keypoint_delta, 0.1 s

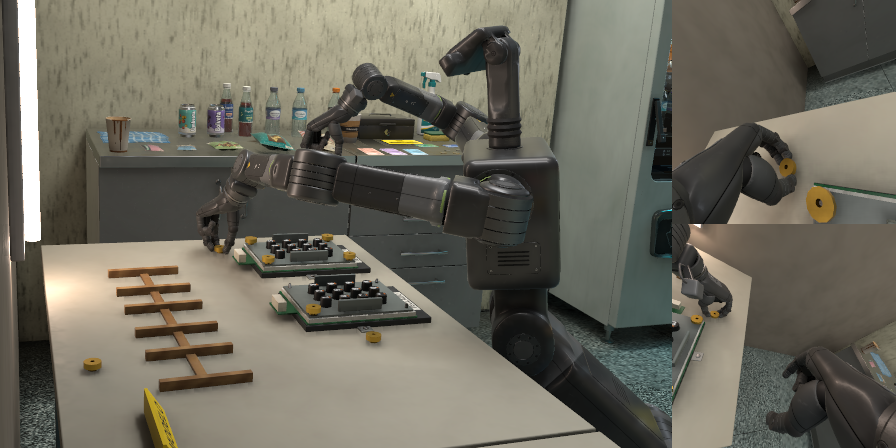R -13 382 2094, 0 100 0, -99 0 15, 35, tips 15 12 125, 15 81 125, 6 44 74, -10 40 66, -22 40 59. L -225 553 1881, 0 100 0, 79 0 -62, 20, tips 15 -30 124, 24 -65 125, 6 -65 125, -10 -40 64, -21 -39 58. Base. Camera 568, 2 25 97, 100 -6 0

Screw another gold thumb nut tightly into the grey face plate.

R500500500t500500500m500500500r500500499l500500500 L500500500488499510513499491t501492498i499506499m500505499r500500497l501500497 B500500500
